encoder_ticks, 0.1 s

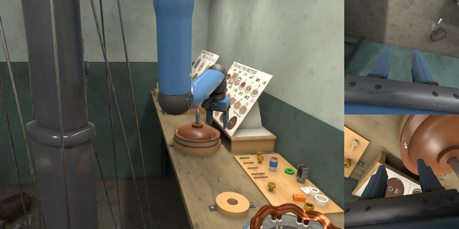R joints -2 -3 105 0 -87 1, 490 -208 124, 25 0 -97, -1 100 0, 57. L joints 45 -7 125 1 -103 -2, 347 456 218, 19 18 -97, -67 74 1, 40. Torso joints 845. Base. Camera -520 -591 515, 81 49 -32, 52 -85 2
2029,2016,3238,2044,1063,2057,57,2555,1969,3475,2058,876,2028,40,845,0,0,2048

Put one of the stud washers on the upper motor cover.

2049,2026,3233,2040,1037,2099,31,2555,1971,3472,2058,877,2027,40,845,0,0,2048
